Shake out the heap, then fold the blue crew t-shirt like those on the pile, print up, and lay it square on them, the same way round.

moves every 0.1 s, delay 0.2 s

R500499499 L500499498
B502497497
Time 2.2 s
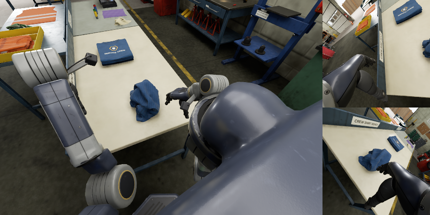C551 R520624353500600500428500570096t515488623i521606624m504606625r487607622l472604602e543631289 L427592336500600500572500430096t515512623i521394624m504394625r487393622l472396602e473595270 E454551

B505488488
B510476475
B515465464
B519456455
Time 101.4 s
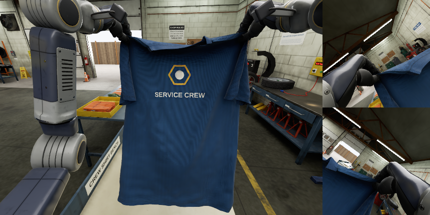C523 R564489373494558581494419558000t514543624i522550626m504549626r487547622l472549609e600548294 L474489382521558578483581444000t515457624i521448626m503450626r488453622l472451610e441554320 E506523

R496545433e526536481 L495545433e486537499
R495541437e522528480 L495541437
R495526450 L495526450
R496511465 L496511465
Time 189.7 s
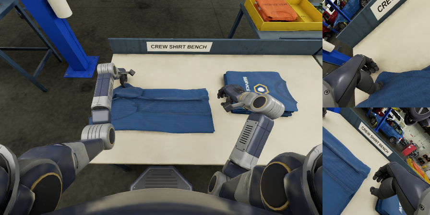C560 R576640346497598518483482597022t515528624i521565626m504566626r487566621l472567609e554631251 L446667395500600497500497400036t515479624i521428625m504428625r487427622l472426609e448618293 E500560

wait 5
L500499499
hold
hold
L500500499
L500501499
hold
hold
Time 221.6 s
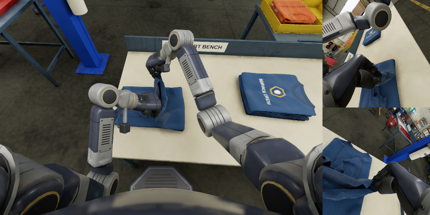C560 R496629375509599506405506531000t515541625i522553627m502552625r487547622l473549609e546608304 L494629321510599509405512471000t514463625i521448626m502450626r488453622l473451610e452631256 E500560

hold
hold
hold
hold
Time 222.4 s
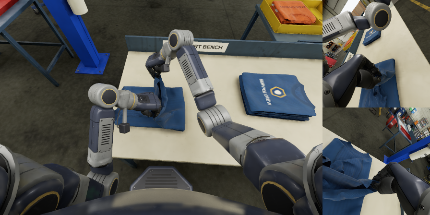C560 R496629374509599506405507531000t515541625i522553627m502552625r487547622l473549609e547608304 L495629321510599509405512471000t514463625i521448626m502450626r488453622l473451610e453631256 E500560

R504499499500501500500 L503499499500501500500 B500500504
R506499499 L504500499 B500500506
R509500499500502500500 L505500499500502500500 B500500508
R511500499500502500500 L507500499500502500500 B501500511
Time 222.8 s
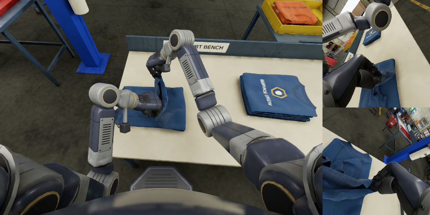C560 R497629374509599506405507532000t515541625i522553627m502552625r487547622l473549609e548608303 L495629321510599508405512472000t514463625i521448626m502450626r488453622l473451610e453631256 E500560

R513499499500503500500 L509499499500503500500 B501500513
R515499499500503500500 L509500499500503500500 B500499515
R517499498500503500500 L510500499500503500500 B500499516
R518499497500503500500 L512499498501504500500 B501500518
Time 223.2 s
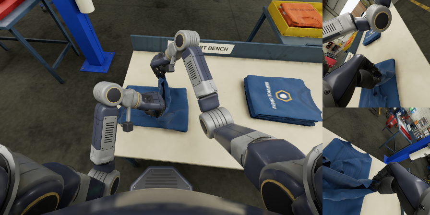C560 R503629375509599506407507535000t515541625i522553627m502552625r487547622l473549609e550610302 L499629321511599508404512475000t514463625i521448626m502450626r488453622l473451610e454630258 E500560

R520499497500504500500 L512499498501504500500 B501500519
R520500498500504499500 L512500499500504500500 B500499521
R521500498500505499500 L513499499500504500500 B500499522
R522499496500505500500 L514499498500504500500 B501500523
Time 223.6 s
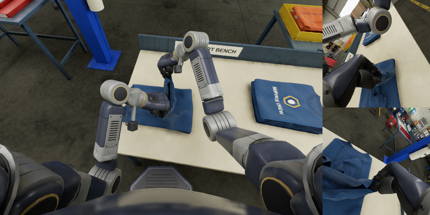C560 R512629374510599505409507541000t515541625i522553627m502552625r487547622l473549609e553612300 L504629321511599507402512482000t514463625i521448626m502450626r488453622l473451610e455630260 E500560

R523499496500504500500 L514500497500505500500 B501500523
R522500496500504500500 L514500497500505499500 B501500523
R522500495500505500500 L514499497500504499500 B501499523
R522499494500505499500 L513499496500504500500 B501499523
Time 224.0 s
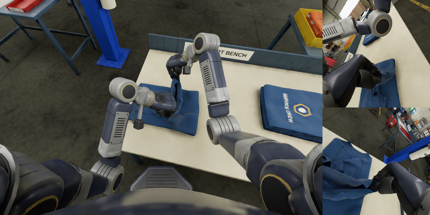C560 R521629373510599505412507546000t515541625i522553627m502552625r487547622l473549609e556614297 L510629321511599507401512488000t514463625i521448626m502450626r488453622l473451610e456630263 E500560

R522499494500504499500 L513499496500505500500 B500500522
R521499495500504500500 L513499497500505500500 B500500521
R518499495500504500500 L512500496500504500500 B500499521
R518499494500504500500 L511500496500504500500 B501499520
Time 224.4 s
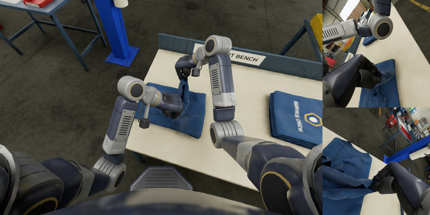C560 R530629371511599504415507553000t515541625i522553627m502552625r487547622l473549609e559617294 L516629319512599506401512495000t514463625i521448626m502450626r488453622l473451610e458629265 E500560

R517500494500504500500 L510499497501503500500 B501500518
R515500495500503500500 L509499497501503500500 B501500516
R512499495500503499500 L508500497500503500500 B500500514
R511498495 L507499497 B500500512
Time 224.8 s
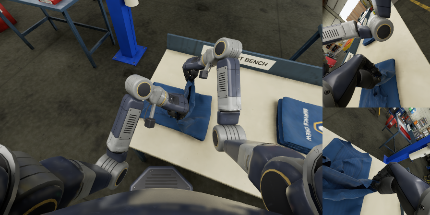C560 R538629369510599504419506558000t515541625i522553627m502552625r487547622l473549609e561618291 L521629318512599505401512500000t514463625i521448626m502450626r488453622l473451610e459628267 E500560

R509499496500502500500 L505499497500502499500 B500500510
R507500497 L504500497 B500500508
R505500497500501500500 L503500498500501500500 B500500506
R502499498 B501500504
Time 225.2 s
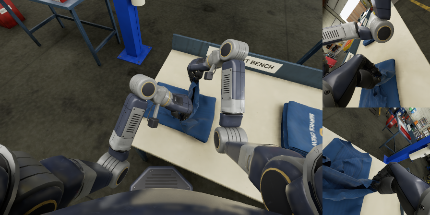C560 R543629367511599503421507560000t515541625i522553627m502552625r487547622l473549609e562619290 L524629317513599505401513504000t514463625i521448626m502450626r488453622l473451610e460628268 E500560

hold
hold
hold
hold
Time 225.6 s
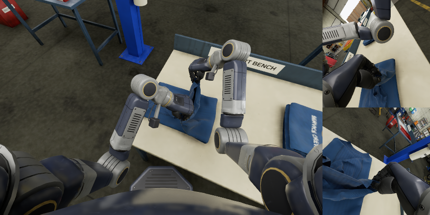C560 R544629367511599503421507561000t515541625i522553627m502552625r487547622l473549609e562619289 L524629317513599505401512504000t514463625i521448626m502450626r488453622l473451610e460628268 E500560

hold
hold
R495501503500501499500 L494501503500501499500
R490503507499501498500 L489503506499502498500
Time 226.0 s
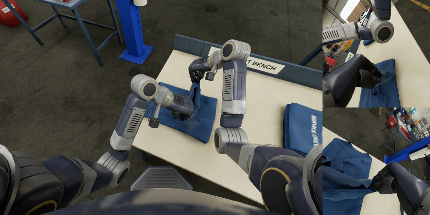C560 R544629367511599503421507561000t515541625i522553627m502552625r487547622l473549609e562619289 L524629317513599505401512504000t514463625i521448626m502450626r488453622l473451610e460628268 E500560

R485505510499501497500 L483506510498502496500
R482507512499502496500 L480507512498502495500
R480508513499502496500 L478508512498503496500
R480509513499502496500 L478509512498503496500
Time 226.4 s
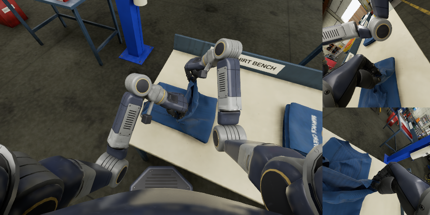C560 R539631370514599502422510562000t515541625i522553627m502552625r487547622l473549609e561618291 L519631321517599502402517507000t514463624i521448626m502450626r488453622l473451610e459628268 E500560

R481509512499503496500 L479510512498503496500
R481510511499502496500 L480510511497503496500
R481510510499501496500 L480510510497502496500
R481512510499501496500 L480512510498502496500
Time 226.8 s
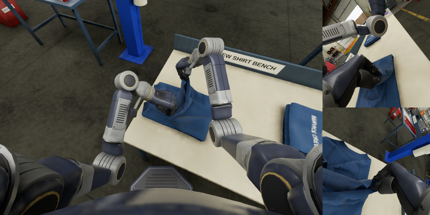C560 R531635376520598498426516565000t515541625i522553627m502552625r487547622l473549609e558616296 L510636326523597498403523511000t514463624i521448626m502450626r488453622l473451610e457628269 E500560

R481512509500501497500 L480513510498502496500
R482513509500501497500 L480514510498501496500
R482514509499501497500 L481514509497501496500
R482515508499501497500 L481515509497501497500
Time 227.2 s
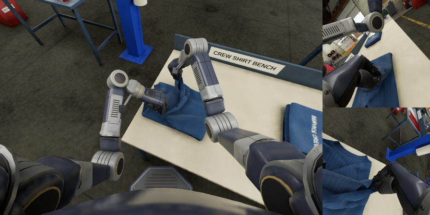C560 R523641381526597497428522565000t515541625i522553627m502551625r487547622l473549609e554613299 L502641331529595493405530512000t514463624i521448626m502450626r488453622l473451610e456628271 E500560

R482515508499501497500 L482516509498501497500
R483516507499500497500 L483517508498501496500
R484517507500500497500 L484517507497501497500
R485517506500500497500 L485517507496501498500
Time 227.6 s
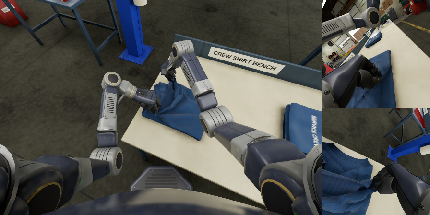C560 R515648385530595494430527566000t515541625i522553627m502551625r487547622l473549609e549609303 L494648335535593489408536512000t514463624i521448626m502450626r488453622l473451610e455627274 E500560

R488515504 L488515506497500498500
R491511503500500499500 L491511504498500499500
R496505501 L496506501499500500500
R499500499
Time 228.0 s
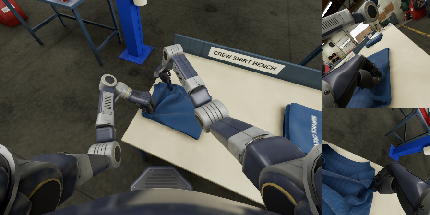C560 R510655388534594493431530566000t515541625i522553627m502551625r487547622l473549609e545605306 L488655338539591484409541511000t514463624i521448626m502450626r488453622l473451610e454626278 E500560

hold
hold
L500500499
hold
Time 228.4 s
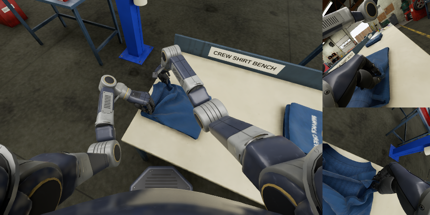C560 R509656388534594493431530566000t515541625i522553627m502551625r487547622l473549609e544604307 L488656339539591483409541511000t514463624i521448626m502450626r488453622l473451610e453625279 E500560

hold
R499502500 L498501500
R497504500 L497503501
R496504501500501500500 L496504501
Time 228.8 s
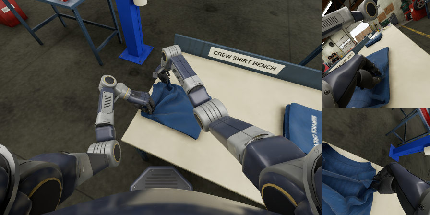C560 R509656388534594493431530566000t515541625i522553627m502551625r487547622l473549609e544604306 L488657339539591483409541511000t514463624i521448626m502450626r488453622l473451610e453625279 E500560

R496504501 L496505501
R496504501 L496505501
R497504500 L496504501
R498502499
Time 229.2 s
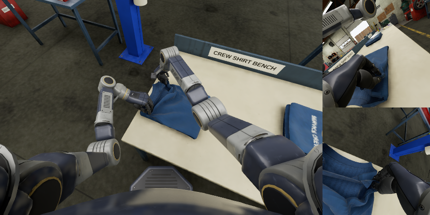C560 R507659389534594492431530566000t515541625i522553627m502551625r487547622l473549609e542602308 L485659340539591483409541511000t514463624i521448626m502450626r488453622l473451610e453625280 E500560

L500500499500499500500
hold
R501499499
hold
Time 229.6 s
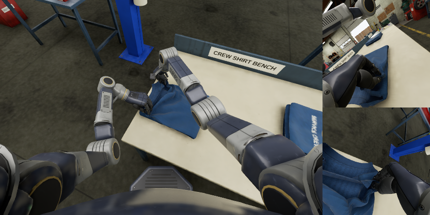C560 R506660389534594492431530566000t515541625i522553627m502551625r487547622l473549609e541602308 L485660340539591484409541510000t514463624i521448626m502450626r488453622l473451610e452625280 E500560

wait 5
Lt506462480
Rt504533483i497480491m502493496r500503500l499503500 Lt505468485i498518492m503508495r500497500l499498500
Rt502513494i499495497m501503499r500508500l498511501 Lt503487494i499503497m502497499r499491501l499493500
Rt500492499i499509500m501512500r499516500l498516501 Lt501505500i500487501m501488500r499480502l499486500
Rt500486500i499509499m501512500r500519501l500515500 Lt501511500i499488499m501484500r500486500l500485500
Rt500483500i498513498m501512500r501512500 Lt501514501i500486499m501486499l500491500
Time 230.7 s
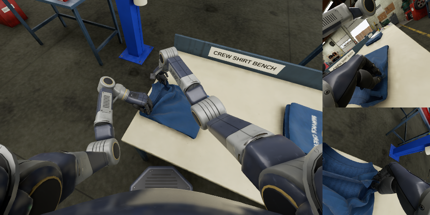C560 R506660389534594492431530566000t515541625i523554627m503553625r487550622l472552610e541602308 L485660340539591484409541510000t514462624i522448626m503448626r487450622l472449610e452625280 E500560

Rt500490500i499508499m501506500l501505499 Lt500508500i500494499m501493499r501496498l501493499
Rt500497500i500504500m500502500 Lt500502500m500499499
Rt500501500 Lm500501500r500498500
Li500501500
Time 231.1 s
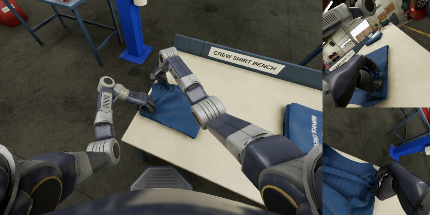C560 R506660389534594492431530566026t515526624i521566625m504567625r488566622l472567610e541602308 L485660340539591484409541510026t515473624i521433625m504432625r487435622l472434609e452625280 E500560

Ri500499500
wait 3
R496495501500500501500 L496495501
R492489502501499502500 L492489503501501502500
R492482502502498505500 L490483504502501505500
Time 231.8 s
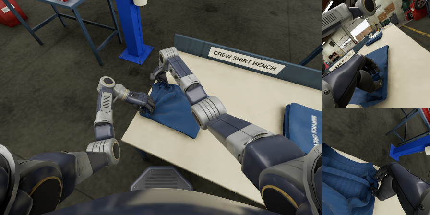C560 R506660389534594492431530566024t515527624i521566625m504567625r488566622l472568609e541602308 L485660340539591484409541510024t515473624i521434625m504433625r487433622l473432609e452625280 E500560

R494478500503498509500 L490480503503500508500
R498475496504497513500 L493478503505500510500
R501474493504496515500 L497478502505500512500
R503476492504497513500 L500481501504500511500
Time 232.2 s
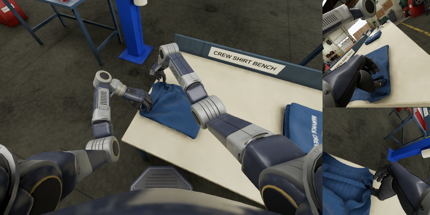C560 R503653391527596496428523565024t515527624i521566625m504567625r488566622l472568609e542602307 L481653342532594486407534512024t515473624i521434625m504433625r487433622l473432609e452624282 E500560

R502482492503497509500 L500486500504500508500
R501491495501498505500 L500493499502500504500
R500497498
hold
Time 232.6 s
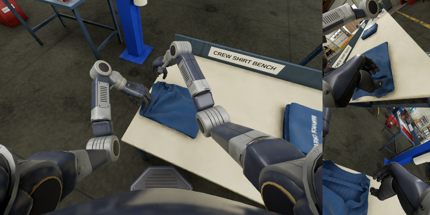C560 R502643388508600503422505562024t515527624i521566625m504567625r488566622l472568609e546609303 L479646343517598493403518514024t515473624i521434625m504433625r487433622l473432609e452623283 E500560

hold
hold
hold
R504499496t500498500i500503500m500502500r500503500l501503500
R507500492500500501500t500489500i500511500m500510500r500511500l501511500
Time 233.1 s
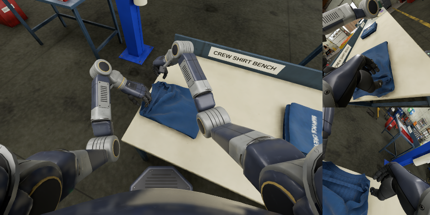C560 R502643388507600502421504562024t515527624i521566625m504567625r488566622l472568609e547609302 L479645343517598493403517514024t515473624i521434625m504433625r487433622l473431609e452623283 E500560

R510501489499499501500m500510500
R512502487499499502500
R513503487499499502500
R513504488499499501500l500501500
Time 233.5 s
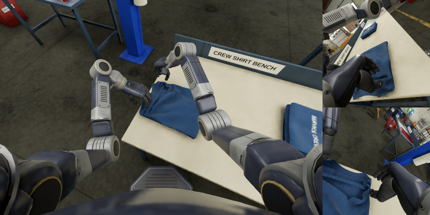C560 R505643385506600502421504561041t515519624i521575625m504575625r488575622l473577609e548611300 L479645343517598493403518514024t515473624i521434625m504433625r487433622l473431609e452623283 E500560

R511504489500499501500
R510506490500498502500
R508507491499498502500
R507506492
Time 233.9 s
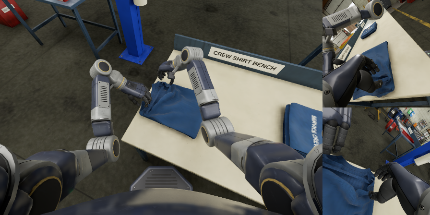C560 R510645380503600501420502560046t515516624i521577625m504577625r488577622l473580609e551616296 L479645343517598493403518514024t515473624i521434625m504433625r487433622l473432609e452623283 E500560

R506507493499499501500
R505507494499499502500
R504509495
R503510496
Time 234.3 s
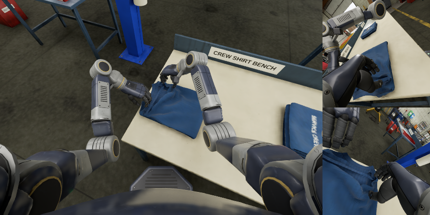C560 R513648377501600500419501558046t515516624i521577625m504577625r488577622l473580609e553618292 L479645343517598493403518514024t515473624i521434625m504433625r487433622l473431609e452623283 E500560

R502512497
R502513497
R502514497
R501515497
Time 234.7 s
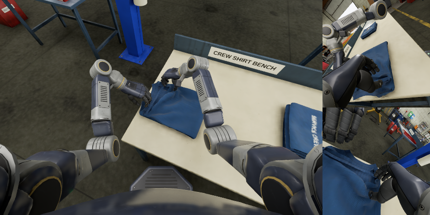C560 R514653376500600500419500558046t515516624i521577625m504577625r488577622l473580609e553619290 L479645343517598493403518514024t515473624i521434625m504433625r487433622l473431609e452623283 E500560

R501513498
R501510498
R500505499
R500501499
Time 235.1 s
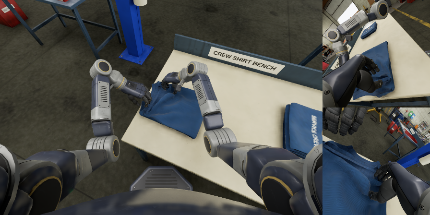C560 R515660375500600500419500558046t515516624i521577625m504577625r488577622l473580609e554621288 L479645343517598493403518514024t515473624i521434625m504433625r487433622l473431609e452623283 E500560

hold
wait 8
Rt500505500i500495500m500495500r500495500l500496500
hold
Rt500505500i500495500m500495500r500495500l500496500
